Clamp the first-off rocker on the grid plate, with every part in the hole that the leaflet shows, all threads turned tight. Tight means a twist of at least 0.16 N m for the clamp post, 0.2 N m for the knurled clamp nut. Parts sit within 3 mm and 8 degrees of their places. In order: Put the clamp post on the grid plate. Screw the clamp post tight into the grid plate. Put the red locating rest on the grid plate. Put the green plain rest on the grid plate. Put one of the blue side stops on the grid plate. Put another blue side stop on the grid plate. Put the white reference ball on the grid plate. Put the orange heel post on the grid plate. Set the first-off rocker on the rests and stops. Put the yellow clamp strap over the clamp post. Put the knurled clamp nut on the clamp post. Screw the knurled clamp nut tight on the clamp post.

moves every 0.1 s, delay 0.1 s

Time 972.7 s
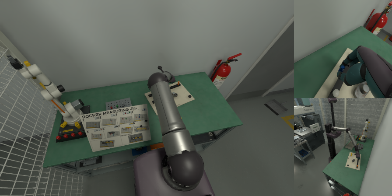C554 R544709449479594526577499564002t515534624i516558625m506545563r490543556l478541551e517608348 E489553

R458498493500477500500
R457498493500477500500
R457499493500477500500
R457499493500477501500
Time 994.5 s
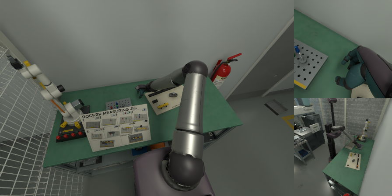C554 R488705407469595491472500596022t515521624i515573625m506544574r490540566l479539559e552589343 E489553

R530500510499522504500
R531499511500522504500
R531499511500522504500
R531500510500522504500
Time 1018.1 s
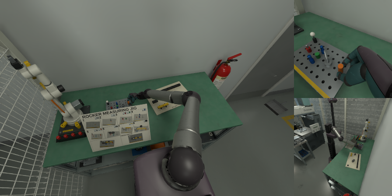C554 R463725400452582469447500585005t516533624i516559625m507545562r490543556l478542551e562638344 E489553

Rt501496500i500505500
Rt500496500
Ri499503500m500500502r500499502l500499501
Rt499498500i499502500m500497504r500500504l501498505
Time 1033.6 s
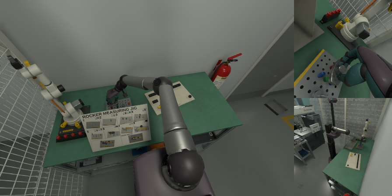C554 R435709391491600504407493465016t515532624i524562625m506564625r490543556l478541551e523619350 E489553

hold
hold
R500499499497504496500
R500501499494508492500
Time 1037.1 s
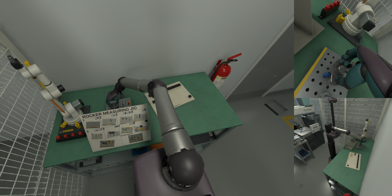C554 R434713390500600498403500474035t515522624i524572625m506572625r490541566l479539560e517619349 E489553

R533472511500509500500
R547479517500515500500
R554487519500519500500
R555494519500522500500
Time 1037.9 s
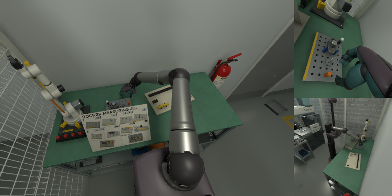C554 R466704403500600498401500517038t515520624i524573625m506573626r490541566l479539560e543602349 E489553

R558499510500523500500
R558499507501523500500
R559499503501523499500
R559499499500522499500
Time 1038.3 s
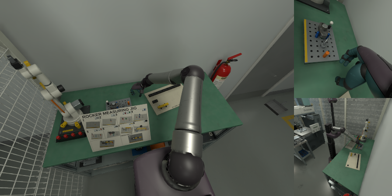C554 R486704406499600499410500543038t515520624i524573625m506573626r490541566l479539560e555596345 E489553

R559500496500522499500
R558499492500523500500
R557500489500523500500
R557499486500523500500
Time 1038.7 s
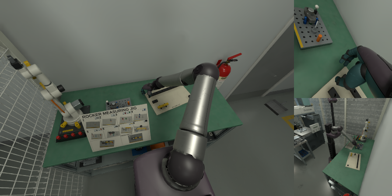C554 R507704404499600499425500566038t515520624i524573625m506573626r490541566l479539560e565589339 E489553

R557500484500522499500
R556504483500523499500
R555509483500522499500
R550520484500519499500
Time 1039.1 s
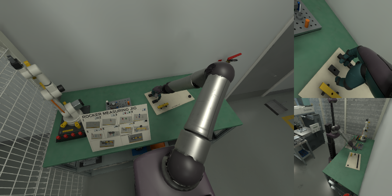C554 R526706399500600499446500584038t515520624i524573625m506573626r490541566l479539560e573584333 E489553

R543528486500514499500
R529531490
R515526495500503500500
R506516498
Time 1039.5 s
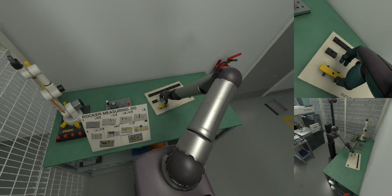C554 R538716396500600499457501590038t515520624i524573625m506573626r490541566l479539560e580590332 E489553

R501507499
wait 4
R499500499
hold
hold
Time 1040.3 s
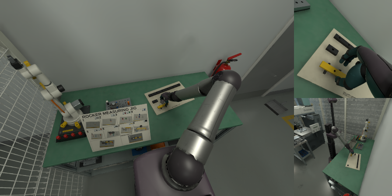C554 R538718396500600499457501590038t515520624i524573625m506573626r490541566l479539560e581592332 E489553

hold
R499507499501500500500t500501500i500499500m500499500
R498516499t500506499i500497499m500497499r500500499l500500499
R498523499501501500500t500504500i500497500m500497500l500501500
R499524499501501500500t500506499i500497499m500497499l500501499
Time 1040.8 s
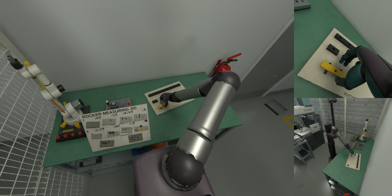C554 R538721396500600500457500590033t515523624i524571625m506571625r490541566l479539559e582597334 E489553

R499520499t500502500i500497500m500496500l500500501
R500514499t500507500i500491500m501492500
R500507499t501504499i500498500m500497499l500500499
Rt500501500i500498500m500497500r500500501l500500499
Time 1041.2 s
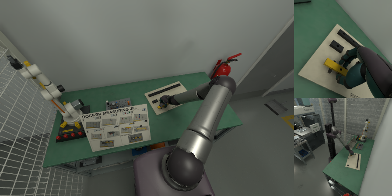C554 R538728396500600500458500591022t515528624i524565625m506565625r490541566l479539560e583603334 E489553

Rt500502500i500496500m500496500l501500500
Rt500501501i500497500m500497501l500500501
Ri500496500m500496500
Rt500502500i500499500m500499500r500500499
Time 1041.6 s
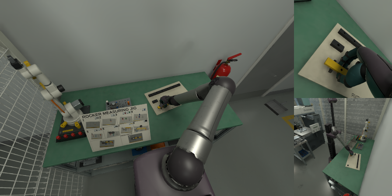C554 R538728396500600500458500591018t515529624i524563625m506562625r490541567l479539560e583603334 E489553

Rt501509497i499496499m500496498r500500497l500500498
Rt501517494i499493497m500493496l501500497
Rt502518494i499492497m499492496r500500497
R500498499t501518494i499491497m499491496r500500497l501501497
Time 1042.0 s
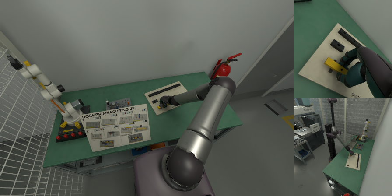C554 R538728396500600500458500591015t516532623i524562625m506562625r490541563l479539557e583603334 E489553

R500491499t501517495r500500497
R500482499r500500497l500500498
R500467499r500500497l500500498
R498454499
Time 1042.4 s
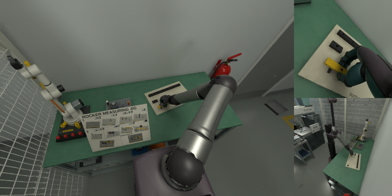C554 R538723396500600500458500591015t515532624i524562625m506561625r490540560l479540555e582598333 E489553

R487447499500501501500r500501497l500501498
R474448499500502501500
R457459499500502501500
R445471499500503500500r499501498l500501498
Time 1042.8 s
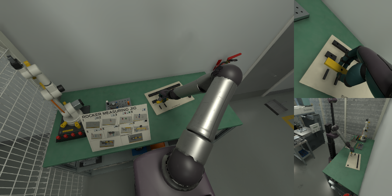C554 R530706396499600501459499591015t515532624i524562625m506561625r490541557l479541553e573581332 E489553

R437482499
R434489500500503501500
R434493500e437491512
R435496499500502501500e436496510
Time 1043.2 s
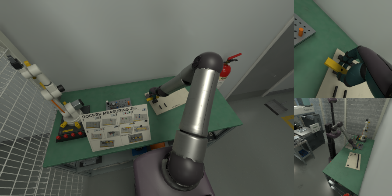C554 R508701396498600500462499593015t515532624i524562625m506561625r490542556l478542551e552574336 E489553

R435497499500502500500e433496506
R434499499500503500500
R434499499
R434499499500503501500
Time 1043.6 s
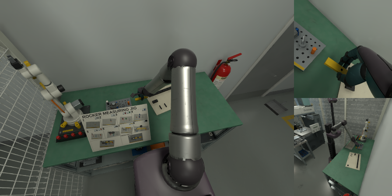C554 R485701396498600500465499594015t515532624i524562625m506561625r490542556l478542551e528573337 E489553

R434499499
R435501499500503501500
R438505500
R443509500
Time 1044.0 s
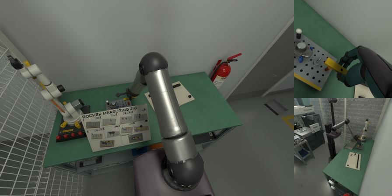C554 R463702396497600500468499595015t515532624i524562625m506561625r490542556l478542551e502576332 E489553

R458513499
R474514499
R490511499
hold
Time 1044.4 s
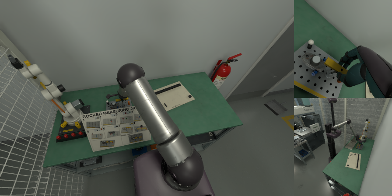C554 R451707396497600500468499595015t515532624i524562625m506561625r490542556l478542551e489582327 E489553

hold
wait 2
R501499499
R502501499500500501500
R502505498501500502500
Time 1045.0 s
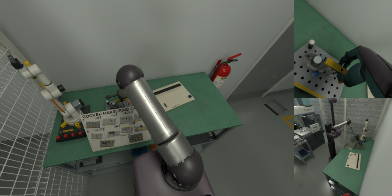C554 R451707396497600500468499595015t515532624i524562625m506561625r490542556l478542551e489583327 E489553

R502507498e519506516
R502507498501500502500e515507513
R501505499e507506507
Re502504503
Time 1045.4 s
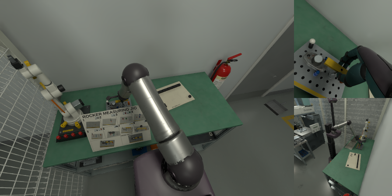C554 R451710395495600501468498595015t515532624i524562625m506561625r490542556l478542551e494584332 E489553

hold
R501499499
hold
hold
hold
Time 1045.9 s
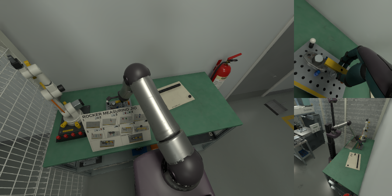C554 R451710396494600501468497595015t515532624i524562625m506561625r490542556l478542551e494585332 E489553

hold
R502499499
hold
hold
R502499499
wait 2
R502507499500501499500
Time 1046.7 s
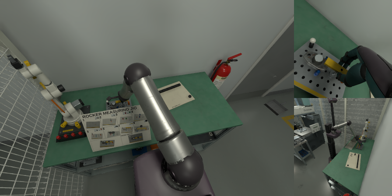C554 R451710395494600501468497595015t515532624i524562625m506561625r490542556l478542551e495585332 E489553

R501514499500502499500
R501518498
R501517498500501499500t501514496i499493498m500494498r500501500
R501510499t500505499i500498500m500498500
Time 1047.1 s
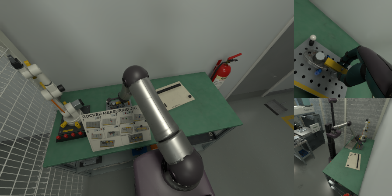C554 R451716395496600501470498595015t515532624i524562625m506562625r490542556l478542551e492589333 E489553

R501505499t500499500i500501500m500501500r500499500
Rt500497500i500503500m500503500r500499500
Rt500495500i500505500m500505500
Ri500504500m500504500
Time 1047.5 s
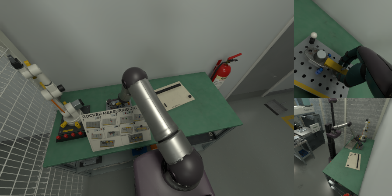C554 R451717395496600501470498595021t515529624i524565625m506565625r490541556l478542551e491590333 E489553

Rm500503500r500499502l500499501
Rt500498500i500501500m500502500r500499504l501497503
Rt500498500i500501500r500499507l501498505
Ri500501500m500501500
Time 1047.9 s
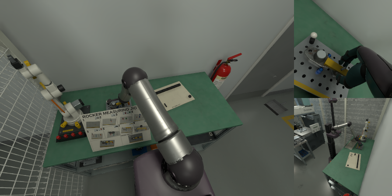C554 R451717395496600501470498595027t515526624i524568625m506568625r490540560l479539554e491590333 E489553

Ri500501500l500500502
Rr500500502l500500503
Rr500500502
Rr500500502l500500503
Rr500500502
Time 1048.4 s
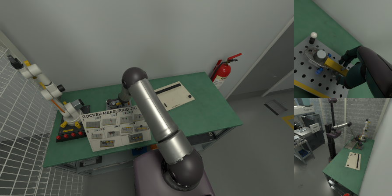C554 R451717395496600501470498595029t515525624i524569625m506569625r490540565l478539558e491590333 E489553

hold
R502497499
R504489499e504492499
R509481500t500493500i500507500m500507500
R527480504500501500500t500492500i500508500m500508500
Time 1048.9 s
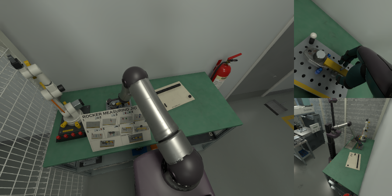C554 R452714396496600501470498595031t515524624i524570625m506570625r490540566l478539559e493588333 E489553

R547487506500502500500
R562493510500504500500
R567497510500505500500
R567498510500506500500
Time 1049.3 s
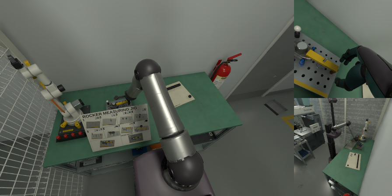C554 R470711399497600501474498596045t515517624i524577625m506577625r490540566l478539559e509583338 E489553

R567499509500506500500
R567499510500506500500
R568499511499506500500
R568500511499506500500
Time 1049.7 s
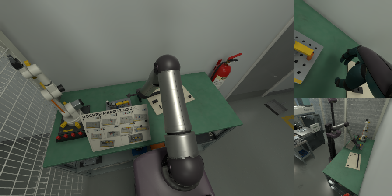C554 R493711403497600501481498598045t515517624i524577625m506577625r490540566l478539559e527582342 E489553

R567500510500506500500e550502502
R567500510500507500500e549503500
R567500510500507499500e546503498
R567499510500507499500e543504496
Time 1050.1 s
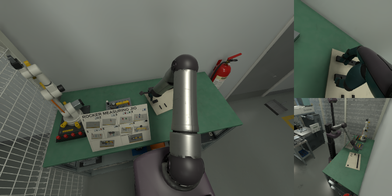C554 R516711407497600501489498599045t515517624i524577625m506577625r490540566l478539559e544582342 E489553

R567499510500506499500
R567500510500506500500
R567500510500506500500
R567500510499506500500
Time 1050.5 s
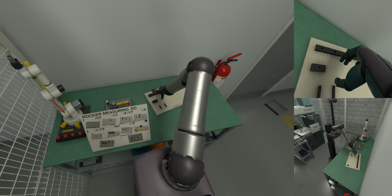C554 R539711411498600501496499600045t515517624i524577625m506577625r490540566l478539559e558584340 E489553

R567499510499507499500
R567499511500507499500
R566499510500507499500
R567500510500506499500
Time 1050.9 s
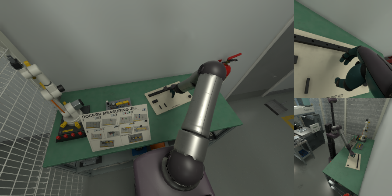C554 R562711415499600500504500600045t515517624i524577625m506577625r490540566l478539559e569587337 E489553

R567500510500506500500
R567501510500506500500
R566503510500506500500
R562508509500505499500
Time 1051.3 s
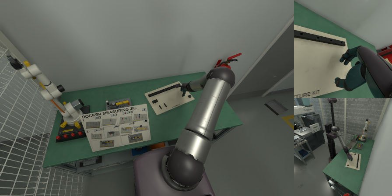C554 R585712419499600500511500599045t515517624i524577625m506577625r490540566l478539559e578593335 E489553

R556514508
R540518505
R524519503
R509513501
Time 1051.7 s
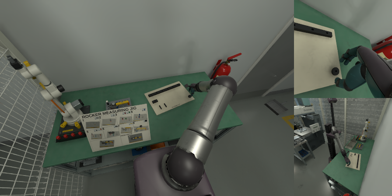C554 R601718422499600500514501599045t515517624i524577625m506577625r490540566l478539559e584604334 E489553

hold
hold
hold
hold
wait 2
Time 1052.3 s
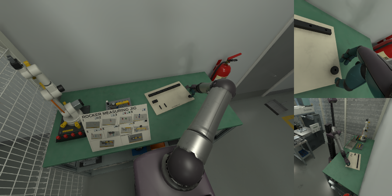C554 R602720422499600500514500599045t515517624i524577625m506577625r490540566l478539559e584606334 E489553

R498498499
hold
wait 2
R498507500t501501500
R498515501t501506500i500498500m500497500
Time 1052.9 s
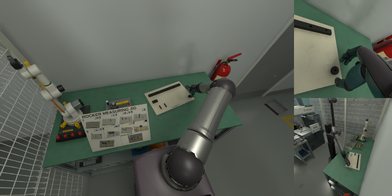C554 R602720422499600500514500599045t515517624i524577625m506577625r490540566l478539559e584606334 E489553

R498522502t500503500i500496500
R498522501t500505500i500497500r500500499
R499518500i500496500m500496500r500500501
R499513499t500510500i500489500m500488500r500500501
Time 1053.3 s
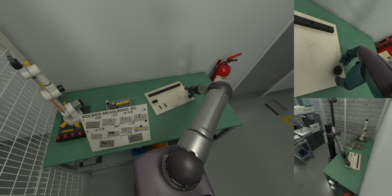C554 R601727423499600500514500599037t515522624i524574625m506574625r490540566l478539559e584613335 E489553

R499507499t500503500i500497500m500497500r500501500
Ri500497500m500497500r500500499
Rt500502500i500496500m500496500r500500499
Rm500495500
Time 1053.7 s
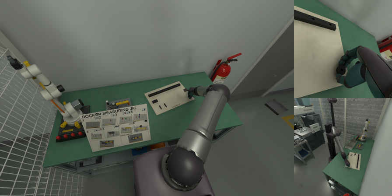C554 R601730423499600500514500599027t515526624i524568625m506568625r490540566l478539559e584615335 E489553

Rm500496500r500500501
Rt500501500m500498499
Rt500508498i499496499m500495498r500500499l501500499
Rt501514496i499494498m500492497r500500497l501500497
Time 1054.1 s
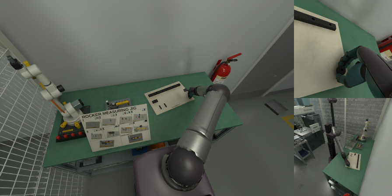C554 R601730423499600500514500599021t515527624i524563626m506564626r490540566l478539559e584615335 E489553

Rt501516495i499493497
R500498499t501516495i499492497m500491496r500500497
R500491499t501513497i499494498m500492497r500500497l501501498
R500481499t500510498i499495499m500493498l501501498
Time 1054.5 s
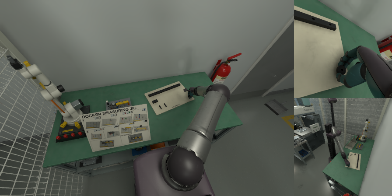C554 R601729423499600500514500599018t515529624i524562625m506564625r490540563l479539556e584614335 E489553

R499464499501499500500r500500497l501501498
R496452498500496500500r500500497l500500498
R483447496500492500500l500500498
R467451493500487500500i499496499r500501497l500500498
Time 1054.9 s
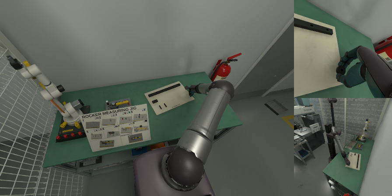C554 R601717423500600500511500599019t515529624i524562625m507563626r490540559l479540554e584602333 E489553

R450463490500483500500
R441475488500481500500t501513497i499495499m499493497l500501499
R435486488500480500500t501514496m499492497r499501499l500501499
R432491488500480500500t501515495i499494498m499492496
